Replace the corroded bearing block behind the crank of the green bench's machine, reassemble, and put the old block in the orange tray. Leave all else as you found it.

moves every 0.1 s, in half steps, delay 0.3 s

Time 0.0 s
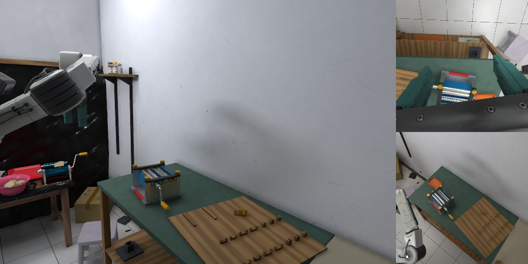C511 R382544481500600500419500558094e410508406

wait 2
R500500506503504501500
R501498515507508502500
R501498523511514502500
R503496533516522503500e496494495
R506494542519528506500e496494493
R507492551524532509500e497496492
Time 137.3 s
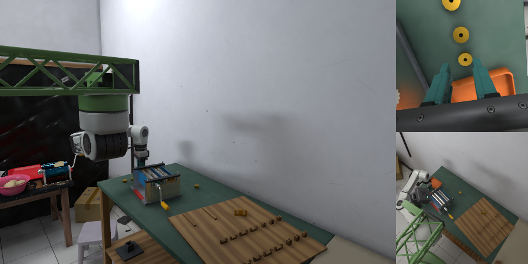C511 R424624572500600500447501585035e375565506

R531446430
R533466423
R529484437e489496491
R521498457
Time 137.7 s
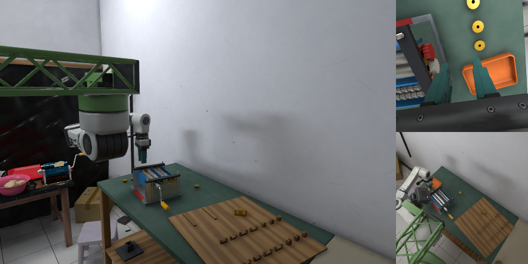C511 R429607562500600500447500585035e371559504

R511502477
hold
hold
hold
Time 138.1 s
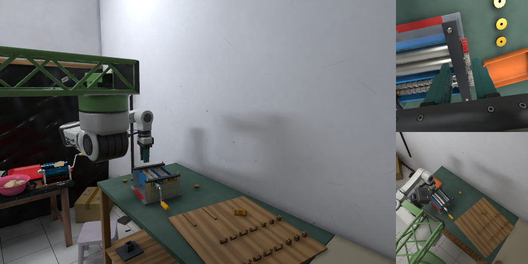C511 R435604550500600500447500585035e369558502

R500512500
R500524500
R500528500
R500526500501498502500
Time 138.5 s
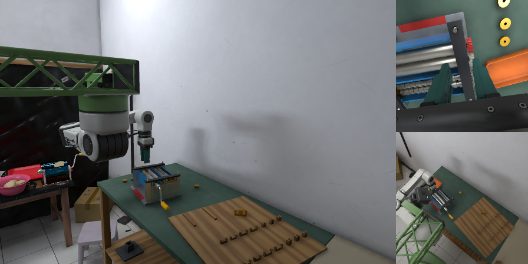C511 R435605550500600500447501585035e369559502

R500524500
R501518502
R500510500
hold
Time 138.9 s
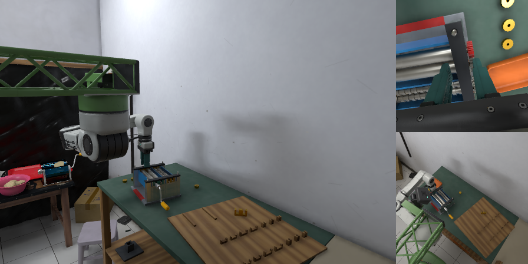C511 R435611550500600500446500584035e369562502

hold
R500500500500500500465
hold
hold
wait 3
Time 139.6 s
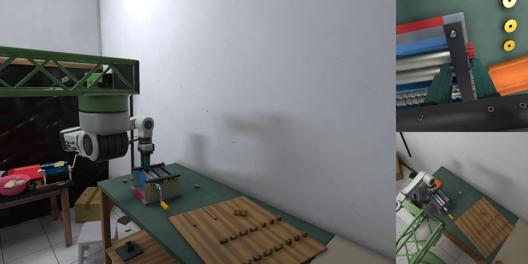C511 R435612550500600500446500584035e369563501

hold
hold
R500496500
R500488500
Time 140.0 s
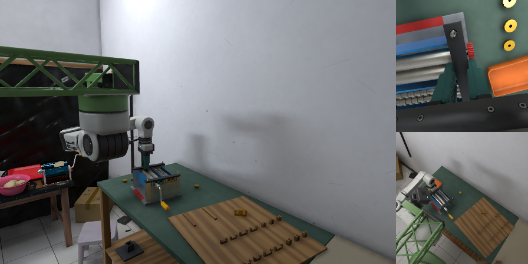C511 R435612550500600500446500584021e369563501

R500476500
R500468500
R500466500
R500468500
R499472498e499478503
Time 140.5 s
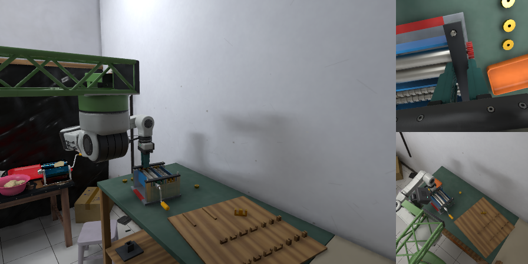C511 R435609550500600500446500584021e369561502

R500482500
hold
hold
hold
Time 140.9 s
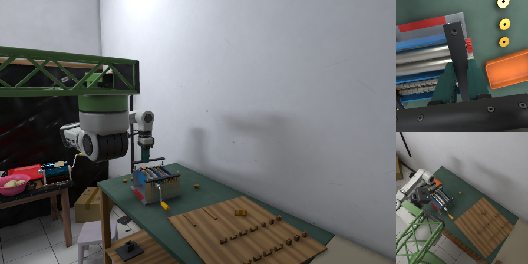C511 R435603550499600500447500585021e369557502

R523500505
R551500512
R579500519
R598500526502502499500
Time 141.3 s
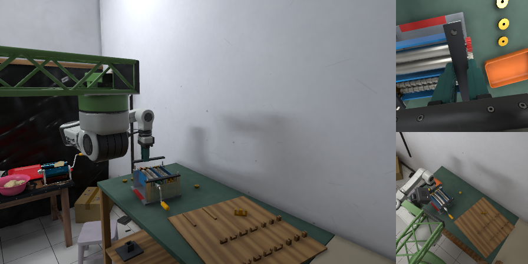C511 R436603550500600500446500584021e370557503

R609500528
R611502527
R611506527
R609512528
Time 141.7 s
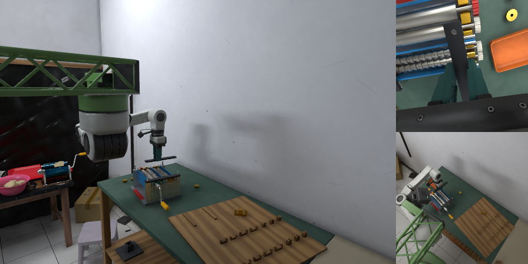C511 R456603556500600500447500585021e386557514

R604526526
R597542524501500497500
R584566522
R568584519e569534504
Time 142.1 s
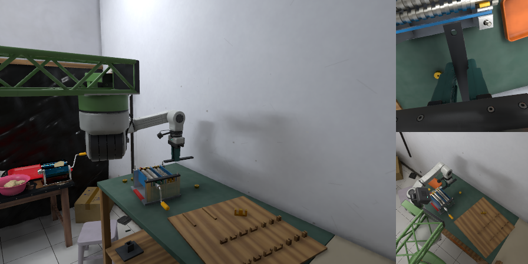C511 R479606561499600500447500585021e408558522

R558594516
R549594513
R532586508
R515572506
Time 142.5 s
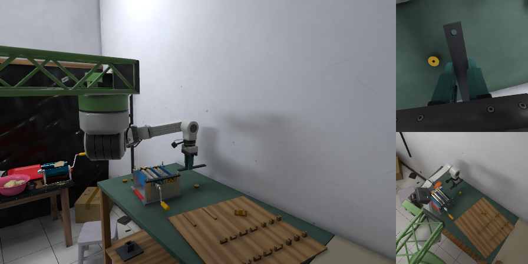C511 R495622566500600500447500585021e424565523

R503550503
R500530500
R499512498
hold
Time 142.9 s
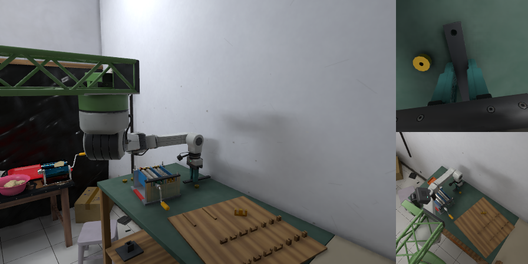C511 R500638567500600500447500585021e431573522

hold
R500500500500500500510
R500500500500500500509
hold
hold
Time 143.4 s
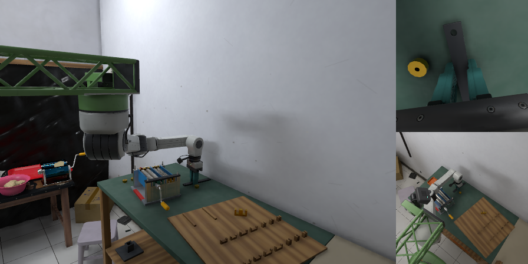C511 R500640567500600500447500585021e431573521

hold
hold
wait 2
R500486500
R499462498
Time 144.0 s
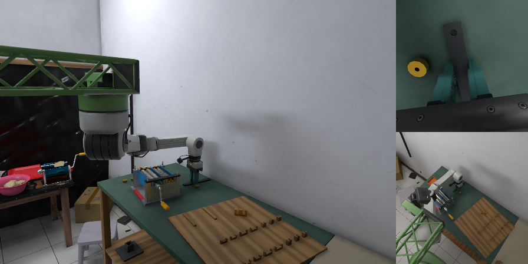C511 R500640567500600500447500585030e431573521

R488438485500500500504
R472424463
R456418445
R448420435e419472498
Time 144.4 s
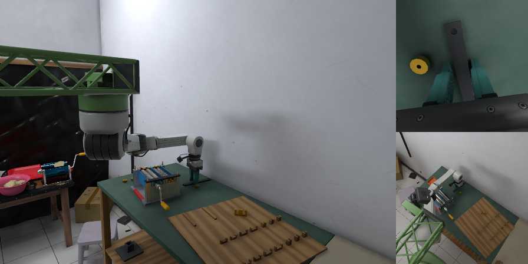C511 R500634566500600500447500585030e428571522

R446424430
R446424428
R443430427e431466490
R439442422e423454486
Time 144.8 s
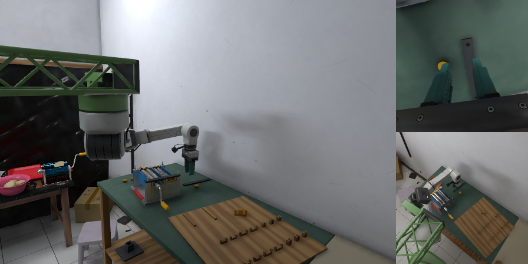C511 R490618555500600501447499585034e412566522

R435460415e425474479
R431480410e424498471
R430492408e422504465
R430498408e421498462
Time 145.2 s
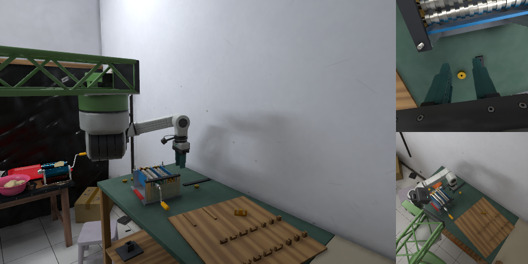C511 R478604539500600501447499585034e397559519

R438502418e434498463
R453508438e452506470
R472508461
R488506483
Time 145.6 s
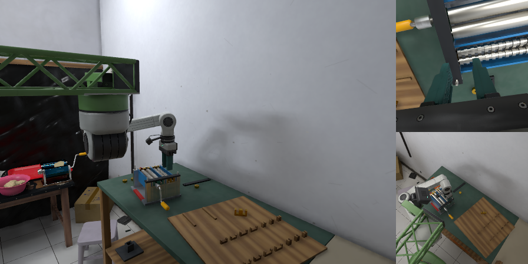C511 R463603519501600501447499585034e381559511

hold
R500500500
hold
R500506500
